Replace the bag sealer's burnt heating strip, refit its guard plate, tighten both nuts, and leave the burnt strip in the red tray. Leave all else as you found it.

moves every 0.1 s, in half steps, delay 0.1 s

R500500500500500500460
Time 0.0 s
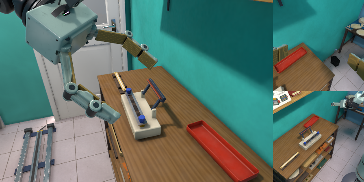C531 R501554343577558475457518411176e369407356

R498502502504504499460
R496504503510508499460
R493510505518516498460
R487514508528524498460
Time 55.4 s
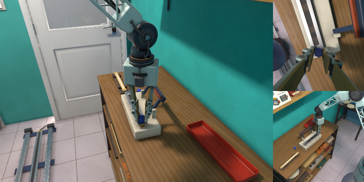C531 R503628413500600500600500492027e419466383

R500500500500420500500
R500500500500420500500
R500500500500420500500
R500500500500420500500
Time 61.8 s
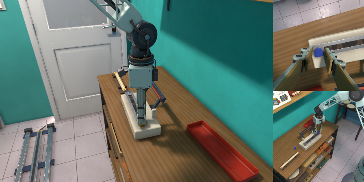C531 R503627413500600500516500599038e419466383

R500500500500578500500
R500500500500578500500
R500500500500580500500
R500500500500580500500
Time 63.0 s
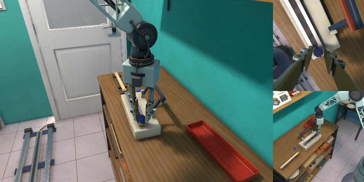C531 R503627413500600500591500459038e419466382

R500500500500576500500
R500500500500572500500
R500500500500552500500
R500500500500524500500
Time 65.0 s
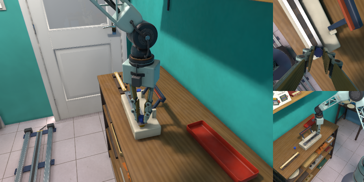C531 R503627413500600500596500471027e419466382

R500498500500420500500
R500498500500420500500
R500498500500420500500
R500496500500420500500
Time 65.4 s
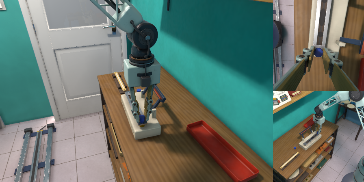C531 R503627413500600500595500532027e419466382

R500496500500418500500
R500496500500420498500
R500496500500420498500
R500496500500420500500
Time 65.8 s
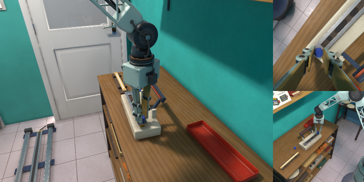C531 R503627413500600500560500580027e419466382

R500496500500420500500
R500496500500420500500
R500496500500420500500
R500496500500420500500
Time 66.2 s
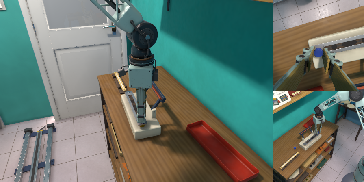C531 R503627413500600500502500600027e419466383

R500494500500420500500
R500494500500420500500
R500494500500420500500
R500494500500420500500
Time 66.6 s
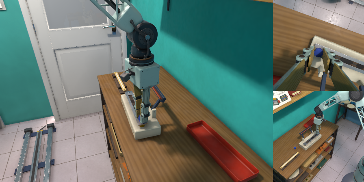C531 R503627413500600500445500583027e419466383

R500494500500426500500
R500494500500438500500
R500494500500466500500
hold
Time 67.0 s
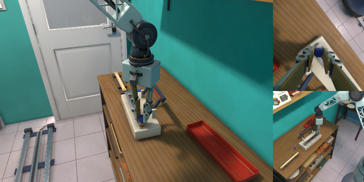C531 R503627413500600500411500546027e419466383

hold
R500494500502476500500
R500494500502450500500
R500494500500434500500
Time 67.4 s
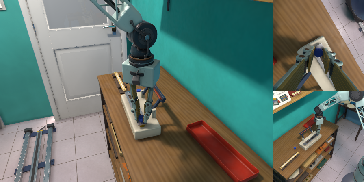C531 R503627413500600500406500533027e419466382

R500494500500426500500
R500494500500422500500
R500494500500422500500
R500494500500426500500
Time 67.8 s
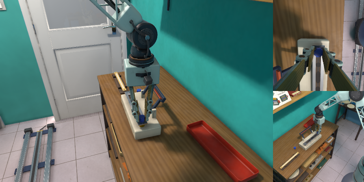C531 R503627413500600500403500478027e419466382

R500494500500436500500
R500494500500456500500
hold
hold
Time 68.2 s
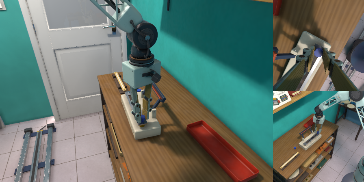C531 R503627413500600500419500441027e419466382

R500494500500496500500
R500494500500476500500
R500494500500454500500
R500494500500436500500
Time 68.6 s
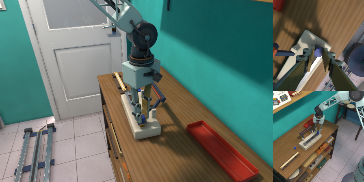C531 R503627413500600500427500431027e419466382

R500494500500424500500
R500494500500422500500
R500494500500422500500
R500494500500426500500
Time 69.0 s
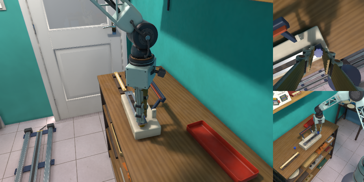C531 R503627413500600500475500403027e419466382

R500494500500436498500
R500494500500458500500
R500494500500482500500
hold
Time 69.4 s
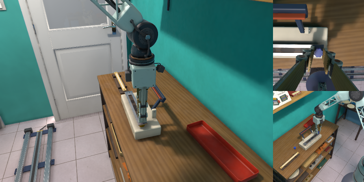C531 R504627413500600500515500401027e419466382

hold
hold
hold
R500494500
R500486498
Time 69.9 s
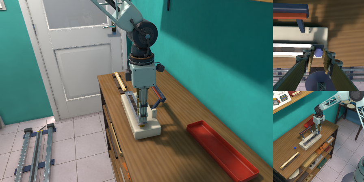C531 R503626413500600500516500401027e419465382

R501476492500504500500
R502472484500512500500
R504480465500528500500
R507494445500542500500
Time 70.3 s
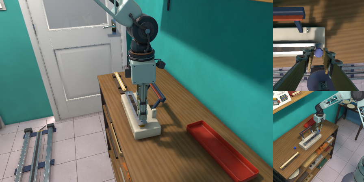C531 R504621410500600500509500400027e417464380

R510504426500554500500
R510508420498562500500
R509522430498570500500
R508538451496574501500
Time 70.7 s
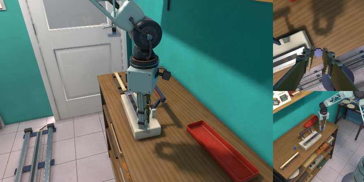C531 R506623395500600501466501406027e417463373

R505554473496576501500
R501560492498572500500
R498560500498566498500
R498552500498558498500
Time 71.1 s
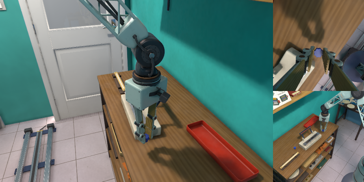C531 R506634390499600500421500438027e424466371

R500542500500548498500
R500534500500540500500
R500526500500528500500
R500520502500516500500
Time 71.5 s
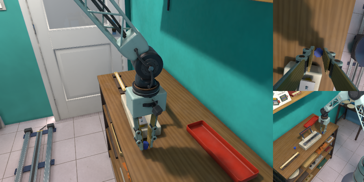C531 R506643390500600500405499469027e429470373

R500516502
R500514500500502500500
R500508500
hold
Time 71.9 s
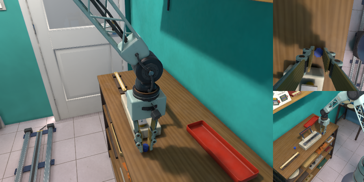C531 R506646390500600500404500474027e431472373

hold
R500504500500500500515
hold
hold
R500502500
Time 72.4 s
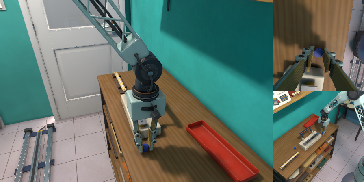C531 R506647390500600500404500474035e431472373

hold
hold
hold
hold
R500488500
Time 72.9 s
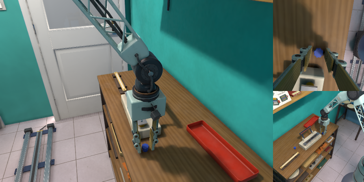C531 R506647390500600500404500474042e432472373

R500472500
R500452500
R500440502500500500510
R497424510
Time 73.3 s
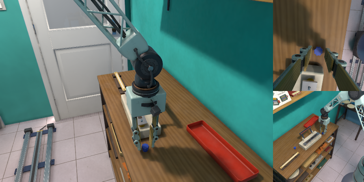C531 R506641390500600500404500474042e428470372

R495420523
R489442552
R484470581
R481492599
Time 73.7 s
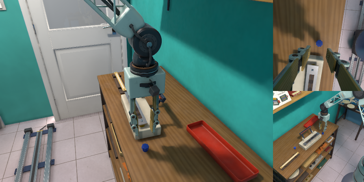C531 R505625396501600500404501474052e418463373

R481500599
R480504597
R482504591
R484502579
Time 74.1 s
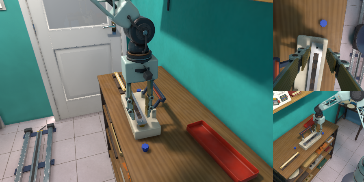C531 R501624417500600499403500474052e416464384

R487502568
R489502556
R492504543
R494502529
